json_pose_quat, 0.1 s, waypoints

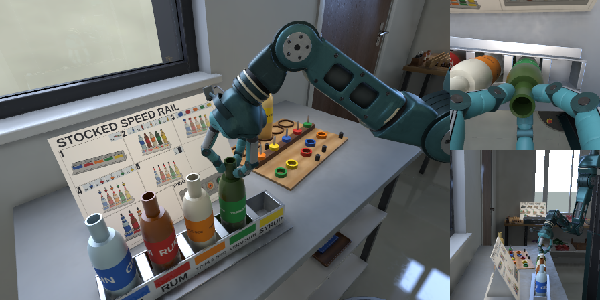R 485 118 213, 16 -3 -99, -81 -58 -12, 19, tips 0 -21 151, 15 9 152, -13 8 152. Base. Camera 293 481 503, 42 -74 -52, -89 -46 -6
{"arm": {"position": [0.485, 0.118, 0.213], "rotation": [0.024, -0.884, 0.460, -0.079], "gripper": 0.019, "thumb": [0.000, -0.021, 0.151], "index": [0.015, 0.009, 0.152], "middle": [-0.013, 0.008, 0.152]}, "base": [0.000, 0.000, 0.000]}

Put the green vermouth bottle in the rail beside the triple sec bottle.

{"arm": {"position": [0.484, 0.118, 0.215], "rotation": [0.025, -0.884, 0.460, -0.079], "gripper": 0.004, "thumb": [0.000, -0.007, 0.145], "index": [-0.002, -0.001, 0.142], "middle": [-0.001, -0.001, 0.144]}}
